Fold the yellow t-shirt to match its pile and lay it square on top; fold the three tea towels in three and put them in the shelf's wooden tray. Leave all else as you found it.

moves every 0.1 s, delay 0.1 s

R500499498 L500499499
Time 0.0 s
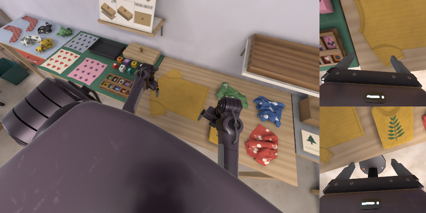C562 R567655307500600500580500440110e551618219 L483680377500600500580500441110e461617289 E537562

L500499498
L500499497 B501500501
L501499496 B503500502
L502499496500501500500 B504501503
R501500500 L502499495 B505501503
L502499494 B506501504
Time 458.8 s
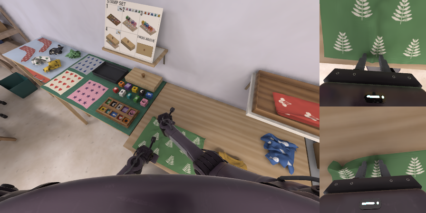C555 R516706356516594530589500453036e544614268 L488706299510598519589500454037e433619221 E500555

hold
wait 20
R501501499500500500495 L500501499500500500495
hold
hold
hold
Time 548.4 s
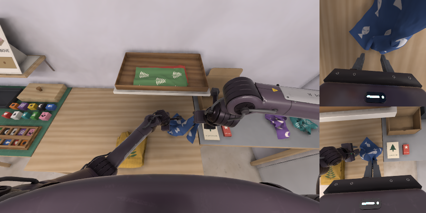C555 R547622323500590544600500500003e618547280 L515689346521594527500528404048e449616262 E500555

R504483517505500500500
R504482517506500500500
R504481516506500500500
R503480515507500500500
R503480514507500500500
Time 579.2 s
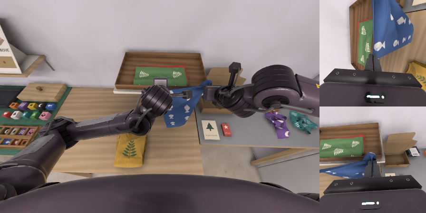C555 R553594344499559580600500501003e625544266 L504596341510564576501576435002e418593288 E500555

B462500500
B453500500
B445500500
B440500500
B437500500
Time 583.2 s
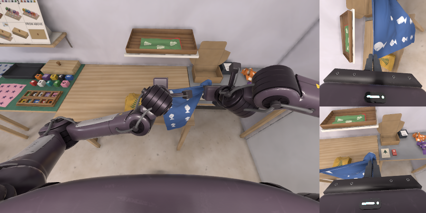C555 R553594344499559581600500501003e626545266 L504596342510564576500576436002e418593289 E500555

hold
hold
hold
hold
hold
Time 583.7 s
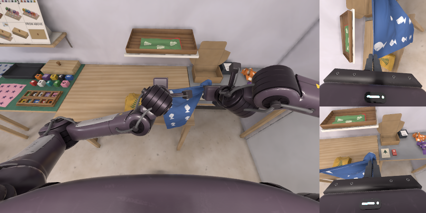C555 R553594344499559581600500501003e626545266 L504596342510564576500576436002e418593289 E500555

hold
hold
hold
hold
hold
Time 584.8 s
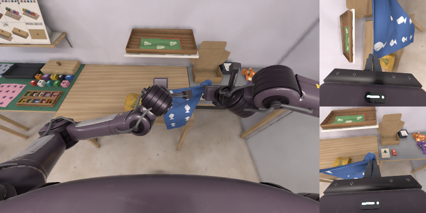C555 R553594344499559581600500501003e626545266 L504596342510564576500576436002e418593289 E500555

R496516497499500500500 L498517497
R496519497 L498519497499500500500
R495522497499500500500 L497522497499500500500
R495524497499500500500 L497524497498500500500
R495525497 L497525497
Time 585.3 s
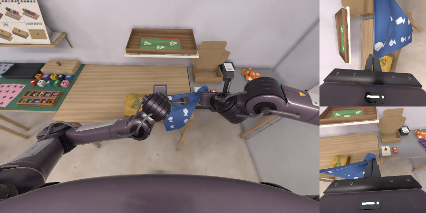C555 R552604344500560580600500500003e626548266 L503605341510566575500575434002e416596285 E500555

R495526497499500500500 L497526497499500500500
R495526496 L497526497498500500500
R494526496499499500500e498504503 L497526497
R495525497498499500500 L498525497499500500500
R495523497 L497525497498500500500
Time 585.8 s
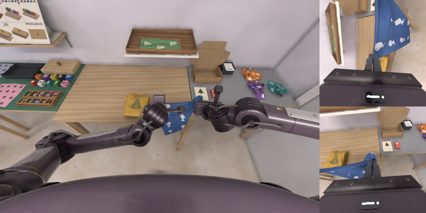C555 R550619343500562578600500500003e625552266 L502620341510568573500573432002e414600279 E500555

R496523497499500500500 L497523497
R497520497 L498520497499500500500
R497517497 L499517497499500500500
R497514498499500500500 L499514498
R497508498 L499507498
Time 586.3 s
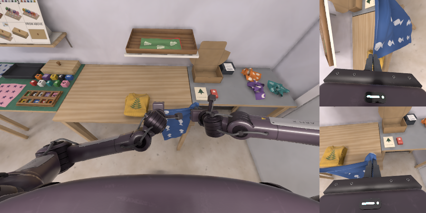C555 R548631342500564577600500501003e624555270 L502633340510570571500571430002e414605273 E500555

hold
hold
L499499498
hold
hold
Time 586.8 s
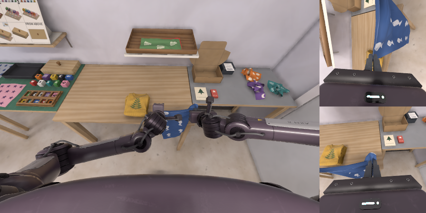C555 R548633341500565576600500501003e623556271 L502635340510570571500571430002e414605272 E500555

hold
Re501505497
Re502513491 Le505506493
Re502517488
Re502516488
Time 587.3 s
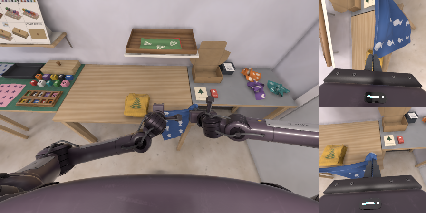C555 R548633341500565576600500501003e624559268 L502635340510570571500571430002e415606271 E500555

R499499499e501515489
Re500516489
Re500515489
R499499499501500500500e499515489
Re499515489
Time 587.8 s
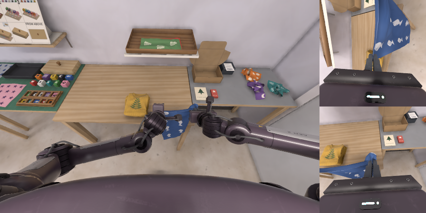C555 R548633342500565576600500501003e624567262 L502635340510570571500571430002e415606271 E500555

Re498516488
Re497517488
Re496517488
Re496517487
Re494518486
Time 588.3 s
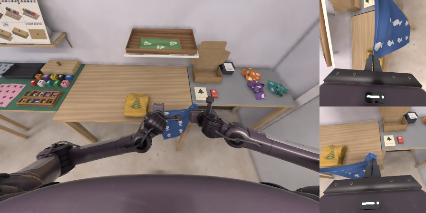C555 R548633342500564577600500501003e623576255 L502635340510570571500571429002e415606271 E500555

Re493519485
Re491521485
Re490522484
Re488523482
Re486523481
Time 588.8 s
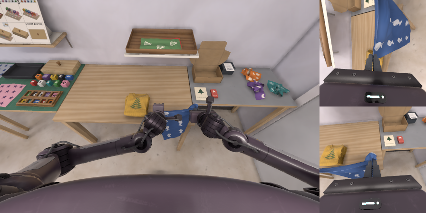C555 R548633342500564577600500501003e620586246 L502635340510570571500571429002e415606271 E500555

Re483524481
Re480525480
Re477525479
Re474525479
Re471524479
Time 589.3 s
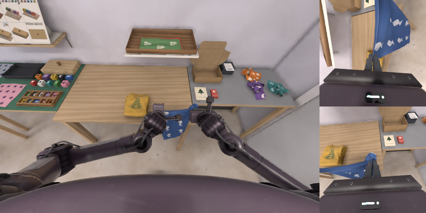C555 R548633342499564577600500501003e610599234 L502635340510570571500571430002e415606271 E500555

Re468523480
Re465521481
Re467518484
hold
hold
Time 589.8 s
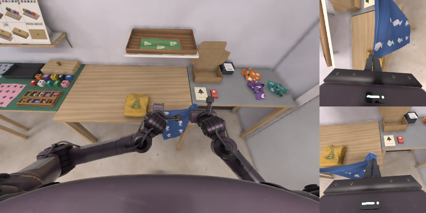C555 R548633342500564577600500501003e594610223 L502635340510570571500571430002e415606272 E500555

hold
hold
hold
hold
hold
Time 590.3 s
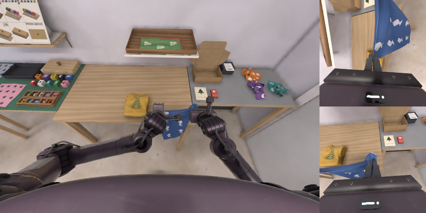C555 R548633342500564577600500501003e593610222 L502635340510570571500571429002e415606271 E500555

hold
hold
hold
hold
hold
R500502498499503503500 L499502499499500500500
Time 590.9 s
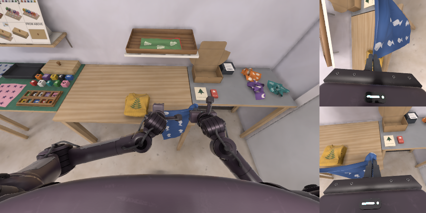C555 R548633342500564577600500501003e593610222 L502635340510570571500571430002e415606271 E500555

R500505498499505505500 L499505499
R499506498499506506500 L500507498
R498507499499507507500 L501507498500500500500
R499508499499508508500 L500507498499500500500
R499508498499509508500 L500508498
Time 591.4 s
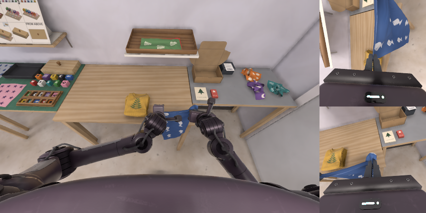C555 R548637342501566575599511490003e589612221 L502638340510571570500570429002e416607270 E500555

R500508498499509508500 L500508498499500501500
R499509498499509509500 L500509498
R499510498499510510500 L500509499499499500500
R500510498499510510500 L500510498498499500500
R500510499499510510500 L500510498
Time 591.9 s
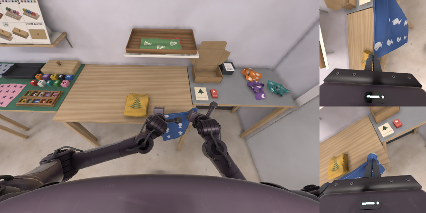C555 R548642341502568573592527472003e582615219 L502643340508573568501568427002e417609268 E500555

R499511498498511511500 L500511498499500501500
R499511498498512511500 L500511499
R499511498498512511500 L500511498498500500500
R500512498499512512500 L500511498
R500511498499512512500 L500511498499499500500
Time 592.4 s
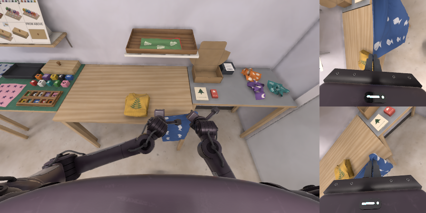C555 R548649341503571570576544452003e572617217 L502650340508575566500566425002e419611265 E500555

R499512498498512512500 L500512498499499501500
R499512499498512513500 L500512499498500501500
R500512499498513513500 L500512499
R500512498498513513500 L500512498499499500500
R499513498499513513500 L500513498498499501500
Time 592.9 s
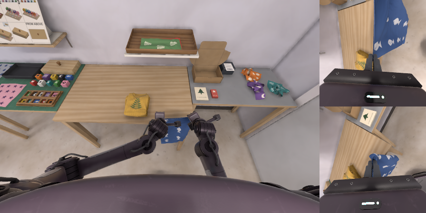C555 R548656341502574567550557435003e558618215 L502657340506577564500564423002e421613262 E500555

R500513498499513513500 L500513498
R500512498498513513500 L500512498499500500500e507505492
R500513498498514513500e487500504 L500512499498500500500
R500512499498515512500e496501505 L499512499
R500512499498515511500e501501505 L499512499498500500500
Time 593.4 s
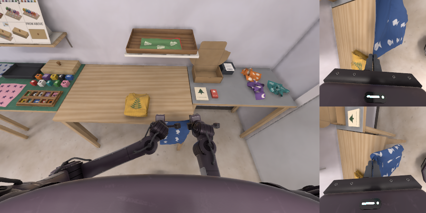C555 R548664340500577564516563424003e547617215 L503664340505579561500561421002e425615259 E500555

R500512499498515511500e501501505 L500513498498500500500
R500513498498515511500e501502505 L500513498498500500500
R500512498498515510500e500502505 L500512498
R500512498498515510500e500502505 L499512498498500500500
R500512498498515510500e500501505 L499511498
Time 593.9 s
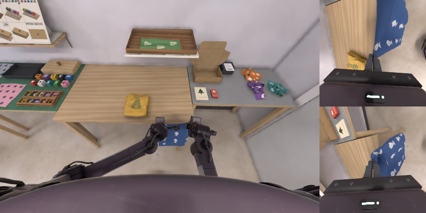C555 R548671340502580560481560422003e547618217 L502672339505581559500559419002e427616257 E500555

R500512498499515510500e501501505 L499511499498500499500
R500511499499514510500e500501505 L499511499
R500511499498514510500e494501506 L499512498498500500500
R500511498498514510500e493501506 L499510498
R499510498498513509500e498501505 L499510498499500500500
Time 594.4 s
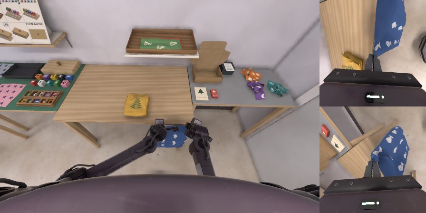C555 R548678340503582557449550430003e546618219 L502679339506583556501556417002e429618254 E500555

R499510498498513509500e501501505 L499510499498500500500
R500510499499513509500e502501505 L499510499
R501510499499512509500e503502505 L499509498499501499500
R501509499499512508500e502502505 L499509498
R500508498498512508500e497501505 L498509499498500500500
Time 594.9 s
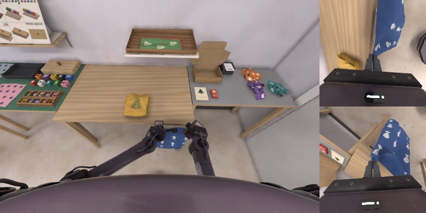C555 R548684340502584554426537444003e546619221 L501684339507584553500553415002e431618253 E500555

R499507498498511508500e497500505 L498508499
R499508498499510507500e501501505 L499508498499500500500
R500507499499509506500e504501504 L500506499499500500500
R500506499499509506500e505501504 L499506499499500500500
R500506499499509506500e500501504 L499506499
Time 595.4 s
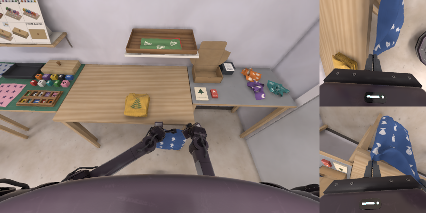C555 R548688339501586551412525460003e546619223 L501689339506586551500551414002e432619252 E500555

R500506499499508506500e497501504 L499506499499500500500
R499505498499506505500e498500503 L499504499
R499502498500503503500e500500502 L499502499
R500500499
hold
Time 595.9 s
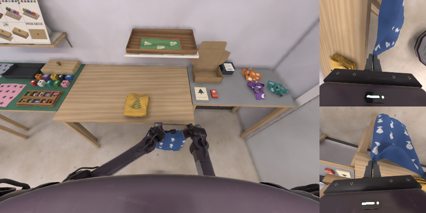C555 R548691339499587550406517469003e546619224 L500692339506586550500550414002e433619252 E500555

hold
hold
hold
R501499500500501500500
R502499500 L500499500
R501499500
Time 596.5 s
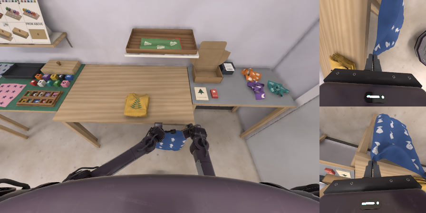C555 R548691339499587550406517470003e546619224 L500692339506586550500550414002e433619252 E500555

hold
hold
hold
hold
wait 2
R500500500498501500500 L500500499499500500500
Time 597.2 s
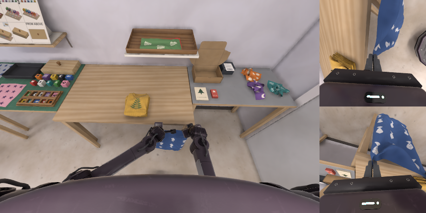C555 R548691340499587550406517470003e546619225 L500692339506586550500550414002e433619252 E500555

R500501501496503501500 L500501500498500500500
R501501502495505501500 L499501501497500500500
R502502502494505501500 L499501502497500500500
R501502502493505502500 L499501501496500500500
R501502502492506502500 L499501502496500499500
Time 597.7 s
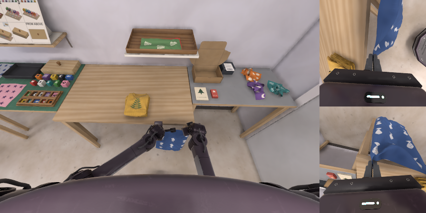C555 R549692341501590544404513474003e545620229 L500692339506588547500547412002e435619252 E500555

R501501503492507502500 L500501502496500499500
R502502503492507502500 L499502501496500500500
R501502503492507502500 L499502502496500501500
R502502503492507502500 L499502503496500500500
R502502502492506502500 L500501502496500500500
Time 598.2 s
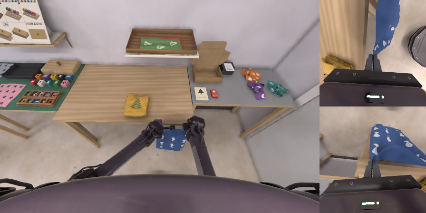C555 R550693343502596529401506485003e545620239 L500694341506592540501540408002e439619253 E500555

R502502502492506502500 L499501501496500500500
R501501502493506502500 L499501501497500500500
R501501502494505502500 L499501501497500500500
R501501501494505501500 L499501501497500500500
R501500501495504501500 L499501500498500500500
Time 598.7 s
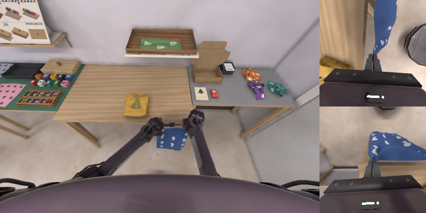C555 R550695344500599515400501495003e546619249 L500695342507594533501533406002e442619255 E500555

L500500500499500500500
hold
R500499499
hold
hold
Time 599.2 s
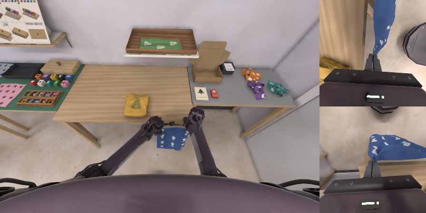C555 R551695345500599510400500499003e546619252 L500695343507595531501531405002e443619255 E500555

hold
hold
hold
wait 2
R502500500501502500500 L501500500
R504501502501504501500 L502500501
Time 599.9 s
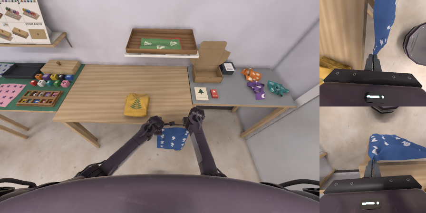C555 R551695345500599511400500499003e546619252 L500695343507595531501531405002e443619255 E500555

R505502503502505501500 L503501502
R506502503503505501500 L504502503501500500500
R507502503503505501500 L504502503
R507502504503506501500 L505502503501500500500
R507502505503506500500e502499505 L505501504
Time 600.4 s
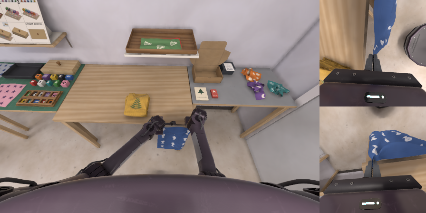C555 R554697347499599515400498509003e544618253 L501697345506595532501532405002e445618257 E500555

R507502505502506500500e505500504 L505501504501500500500
R508502504502506501500e503500504 L504502503501500500500
R507502503503505501500e501499503 L504502502501500500500
R505501503503504501500e501499503 L504500502
R504501502502504501500 L503500502501500500500
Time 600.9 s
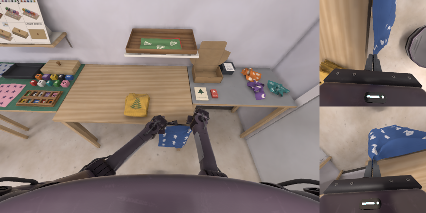C555 R558698350500598520402496519003e545618254 L504698347506594534501534406002e447617260 E500555

hold
R500499500
hold
hold
hold
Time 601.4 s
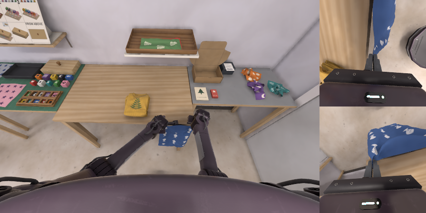C555 R559699351499598521402495521003e545618254 L505698348506594534501534406002e448617261 E500555

hold
hold
hold
hold
hold
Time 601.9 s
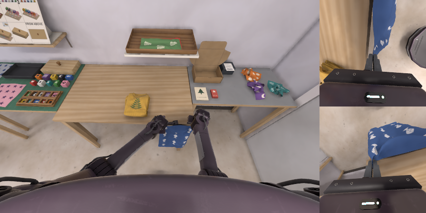C555 R559699351499598521402495521003e545618254 L505698348506594534501534406002e448617261 E500555

hold
hold
hold
hold
hold
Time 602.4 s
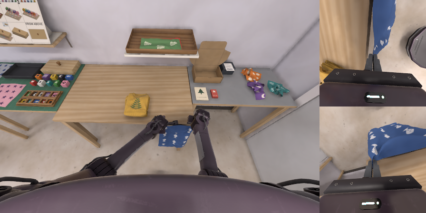C555 R559699351499598521402495521003e545618254 L505698348506594534501534406002e448617261 E500555

hold
hold
hold
Re507501501
Re511502499
hold
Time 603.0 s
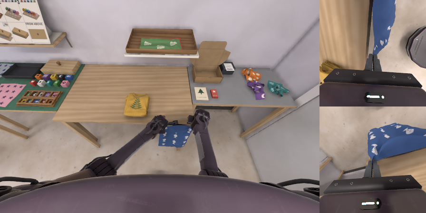C555 R559699351500598521402495521003e546619254 L505698348506594534501534406002e448617261 E500555

hold
hold
hold
B502500500
B508501500
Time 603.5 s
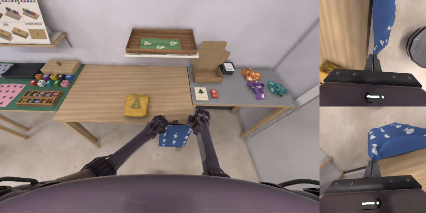C555 R559699351500598521402495521003e548619253 L505698348506594534501534406002e448617261 E500555

B515501500
B521502500
L499501502 B527502500
B533502500
B538503500
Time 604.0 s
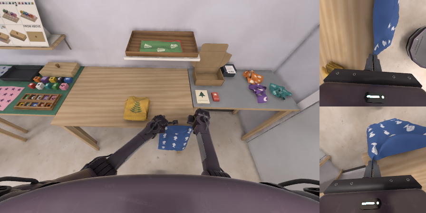C555 R559699352499598521402495521003e548619253 L505698348506594534501534406002e449617260 E500555

B542503500
B545503500
B547504500
B549504499
B550504499
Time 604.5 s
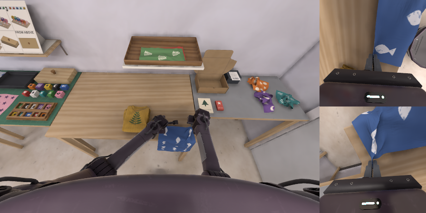C555 R559699351499598521402495521003e548619251 L505698348506594534501534406002e449617259 E500555

B550504500
B550504500
B549504500
B546503500
B542503500
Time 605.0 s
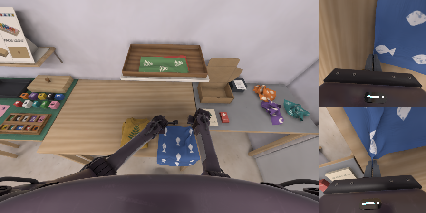C555 R559699351499598521402495521003e548619250 L505698347506594534501534406002e449617258 E500555

B538503500
B534503500
B529502500
B523502500
B516501500
